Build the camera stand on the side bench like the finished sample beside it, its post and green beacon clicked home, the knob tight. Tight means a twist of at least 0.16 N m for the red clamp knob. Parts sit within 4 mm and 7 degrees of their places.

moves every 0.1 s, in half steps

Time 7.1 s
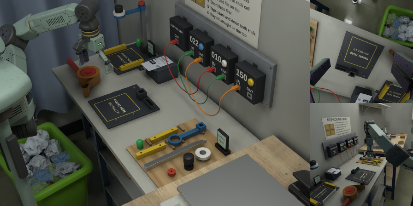C537 R432732623500600500424500565120e351706643

hold
B495498500
B485495500
B477492500
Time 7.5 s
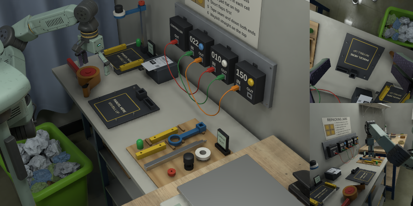C537 R431732621500600500424500565120e350706640

B477492500
B487495500
hold
hold
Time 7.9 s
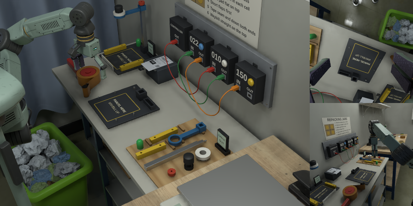C537 R429732614500600500424500565120e348706634

hold
hold
hold
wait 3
R500496500
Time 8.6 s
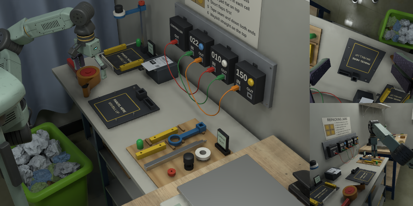C537 R429732614500600500424500565120e348706634

R500482500e500482500
R500466500e500464500
R500458500e500456500
R500462500e499460502
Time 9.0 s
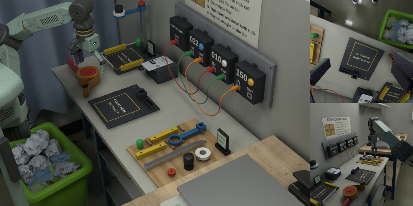C537 R429726614500600500424500565120e348700634

R500472500e499472502
Re500486500
hold
hold
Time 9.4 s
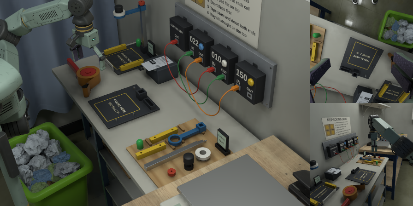C537 R429723614500600500424500565120e348696634

hold
R510504489500502500500
R521512476500504500500
R541522455500508500500
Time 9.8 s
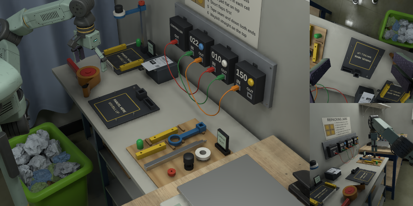C537 R431724612500600500425500566120e350696635

R555528439500510500500
R565534429500512500500
R566536426500512500500e591512506
R567536424499512497500e597516502
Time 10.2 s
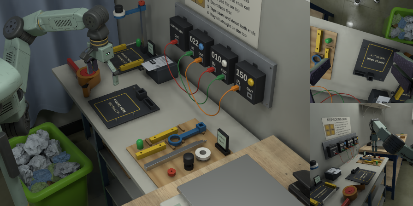C537 R444730598499600500430499572120e367696635

R569536424499512497500e596512493
R569536424501512498500e604526492
R569536424500512500500e606528486
R568536426498512499500
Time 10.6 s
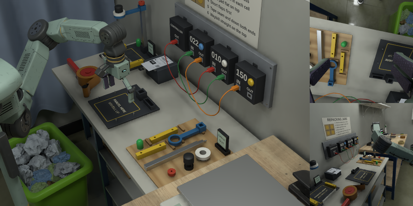C537 R459738582499600501437499578120e389700633

R569536424499512497500
R569536423499512497500
R571536425499512497500
R567536428499512497500
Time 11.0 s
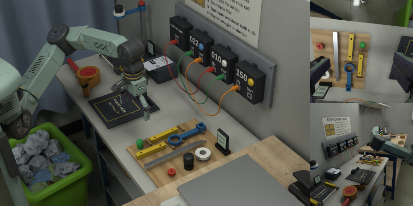C537 R473746566499600500444500583120e407702625

R562532431501512498500
R548524447501510498500
R531516466499506497500
R515508486
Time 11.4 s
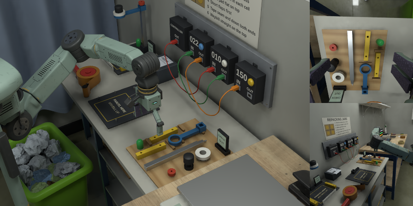C537 R484751555500600500450499587120e420704617

hold
hold
hold
R499510504500500500460
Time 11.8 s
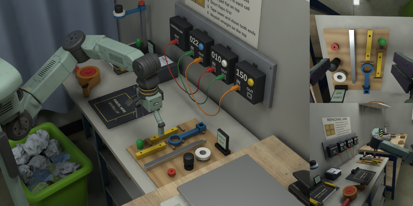C537 R484752554500600500450500587120e420704617

R497522508500502500460
R495532513500502500460
R495538515500502500460
R494542517500504500460
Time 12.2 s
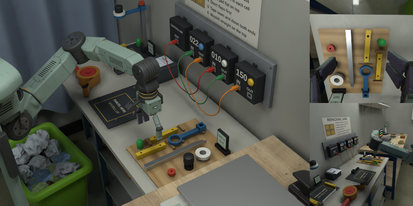C537 R483758557500600500451500587098e419707619

R495542515500504500460
R495540515500502500460
R495540515500502500460
R495542513500502500460
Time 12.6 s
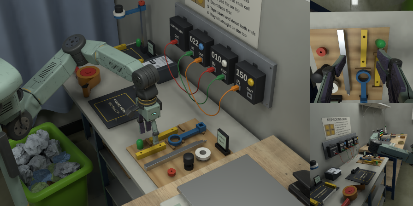C537 R482767560500600500453500588062e418712623

R497542509500502500464
R496536505
R499528502
R500516500
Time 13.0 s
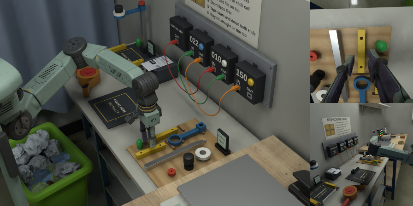C537 R482774561500600500454500589026e417715625

hold
hold
hold
R500508500
R500518500
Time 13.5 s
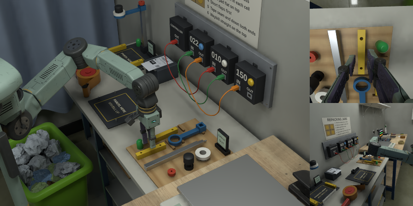C537 R482776561500600500454500589026e417716625

R500532500
R500540500
R500536500
R500526500
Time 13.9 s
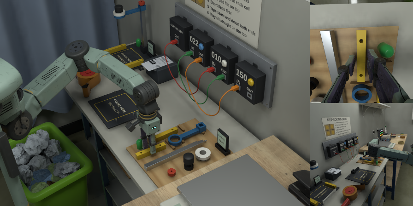C537 R482783561500600500454500589026e418719625

R500512500
R500504500
hold
R500500500500500500486
hold
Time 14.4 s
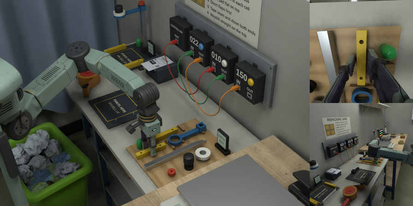C537 R482785561500600500454500589026e418720626

hold
hold
hold
hold
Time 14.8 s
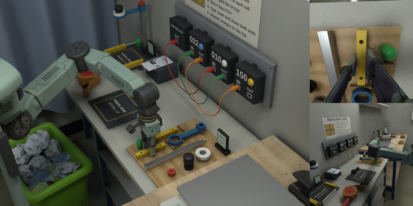C537 R482785561500600500454500589017e418720626

R500492500
R500478500e494480498
R497456509e487472502
R487434525
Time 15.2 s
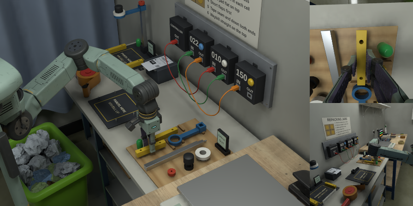C537 R481780562500600500454500589017e417717625

R477434549
R464452572
R456472589
R452488594
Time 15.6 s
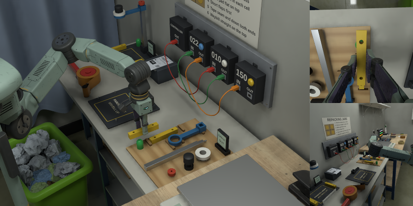C537 R474769576501600500454500589017e404713633

R452498595
R454504596
R454506594
R454508594
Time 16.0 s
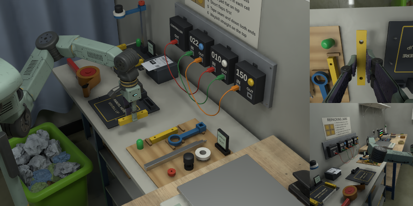C537 R464769596500600500454501589017e386716641

R452508595
R453508594
R452508595
R454508596
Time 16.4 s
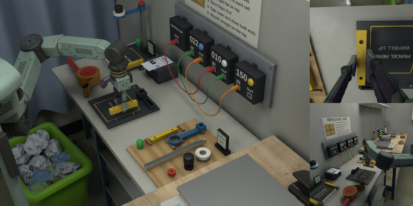C537 R454771616500600500454501589017e368720645

R453508598
R451508597
R454506594
R455506592
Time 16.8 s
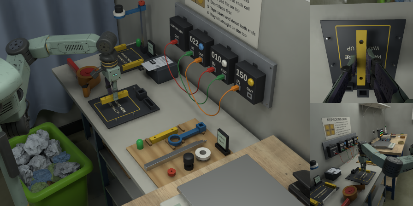C537 R443773636500600499454501589017e354724646

R456508590502498501500
R456510589
R466516568
R480524540
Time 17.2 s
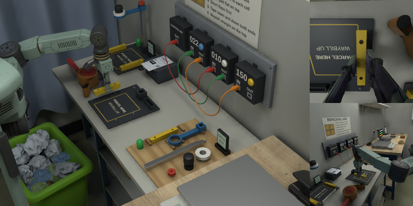C537 R434775654500600499453501588017e345727645

R493522514
R499512502
hold
hold
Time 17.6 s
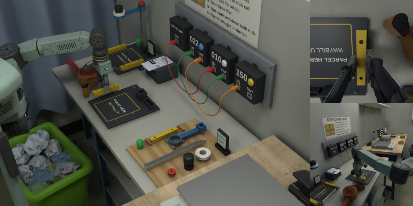C537 R433778656500600500453500588017e344728645

hold
R501500498
R501504496500498500500
R501508496
R501510498
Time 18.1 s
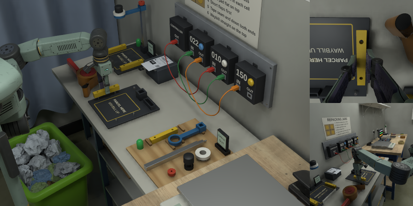C537 R434779655500600500453500588017e344729645

R500512500
R500512500
R500510500
R500508500
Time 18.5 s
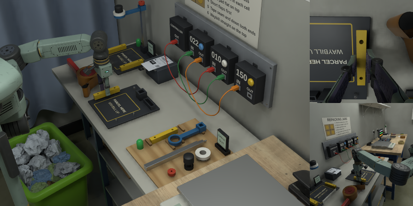C537 R434782655500600500453500588017e344730645

R500510500
R500510500
R500510500
R500510500
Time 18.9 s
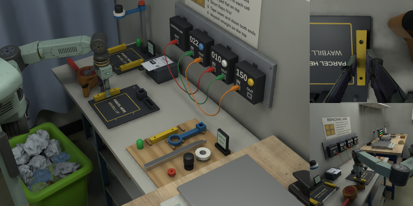C537 R434784655500600500453500588017e344731645

R500508500
hold
hold
R500500500
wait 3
R500500500500500500510
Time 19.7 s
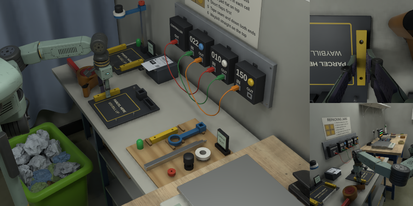C537 R434784655500600500453500588017e344731645

R500500500500500500509
hold
hold
R500496500
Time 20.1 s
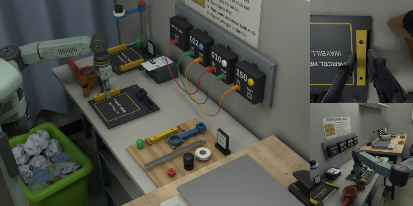C537 R434784655500600500453500588026e344731645

R500484500
R505468493
R517450474
R534446452
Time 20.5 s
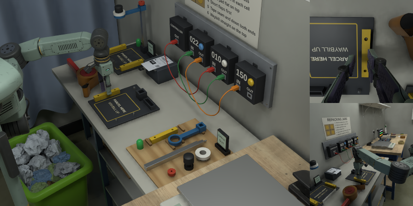C537 R435778653500600500453500588026e346728645

R549460432
R556478420500498500500
R560490413
R560496413
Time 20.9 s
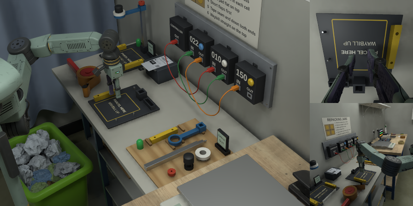C537 R448772635500600501452499588026e357723646

R562498414
R562498414498498499500
R559498415
R560498413
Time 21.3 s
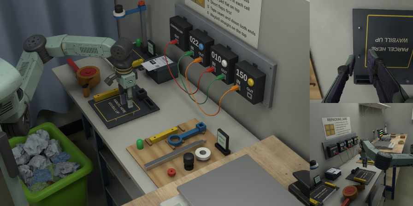C537 R461771617500600500451500587026e374721645

R559498417
R559500415
R559500415498498499500
R560498413
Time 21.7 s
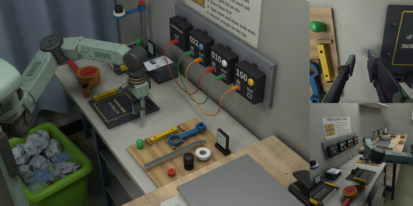C537 R474771599500600500450500587026e391719640

R560498413
R558500419
R555506422501498498500
R543514439
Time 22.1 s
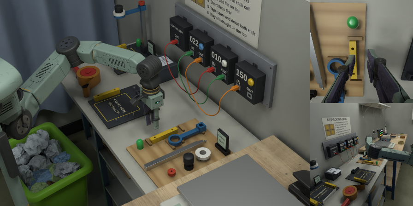C537 R486772582500600500450500586026e409718631

R523522466
R508524488
R503516499
hold
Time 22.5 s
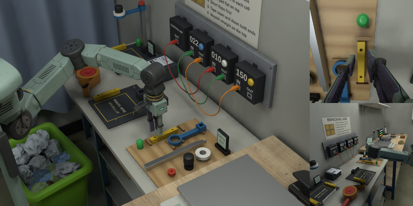C537 R488776579500600500449500586026e413719629

hold
hold
R500508500
R500516500
R498530499
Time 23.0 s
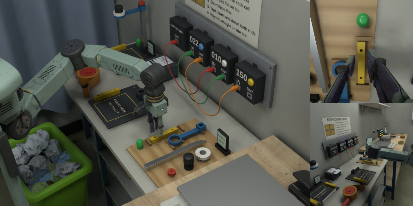C537 R488777579500600500449500586026e413720629

R498538499
R500536500
R500524500
hold
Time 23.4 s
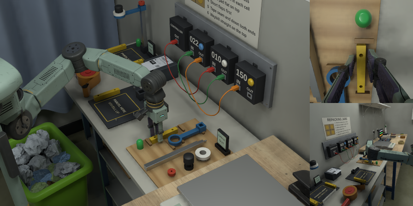C537 R488784579500600500449500586026e413723630

hold
hold
R500500500499500502486
hold
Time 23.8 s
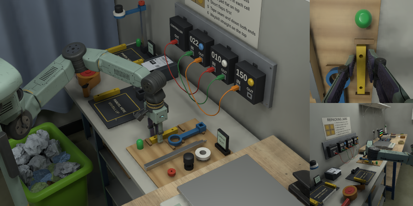C537 R488784579500600500449500586025e414724630

R500502500500500500500
hold
hold
hold
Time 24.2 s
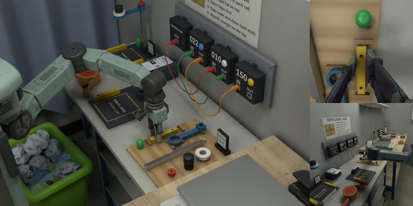C537 R488785579500600500449500586017e414724630

R499494502
R499480502
R487464512
R467452529500502500500
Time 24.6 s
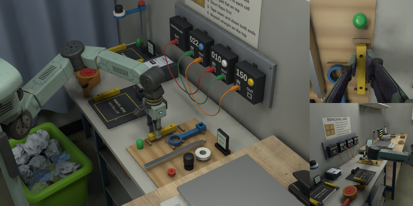C537 R486780581500600500450500586017e412722630

R446458547
R430472560
R424486567499502502500
R422496566
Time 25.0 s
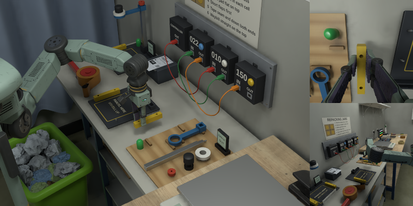C537 R471774593500600500451501587017e396719638

R422500566499502502500
R421500568500502500500
R424502565
R431506558501502503500
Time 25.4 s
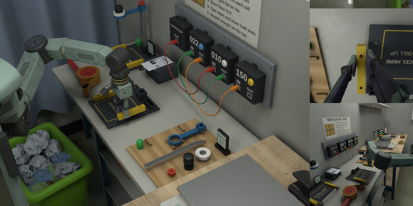C537 R455774607501600499452501588017e375721645

R448512545501502503500
R472520526
R488520509
R497512501
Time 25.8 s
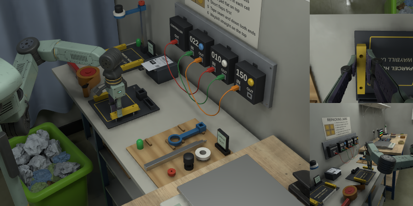C537 R449778611500600500452500588017e366724646

hold
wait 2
R500502500
R499504502
R499508502500502500500
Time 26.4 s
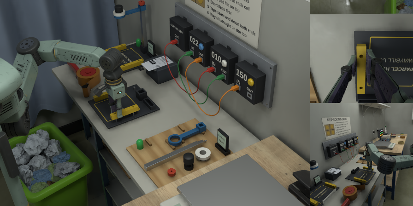C537 R449779612500600500452500588017e366724646

R499510502
R500510500
R500510500
R500510500
